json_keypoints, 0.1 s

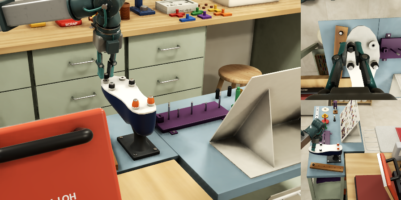R 643 -510 180, 1 24 -97, 100 -1 0, 16. Base. Camera 215 -1620 667, 41 80 -44, 89 -46 1
{"arm": {"points": [642.6, -538.7, 296.1, 625.7, -509.7, 179.5, 661.2, -510.2, 179.7]}, "base": [0.0, 0.0, 0.000]}

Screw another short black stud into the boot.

{"arm": {"points": [642.6, -538.7, 290.1, 633.4, -509.8, 173.6, 653.4, -510.1, 173.6]}, "base": [-0.2, 0.0, 0.000]}
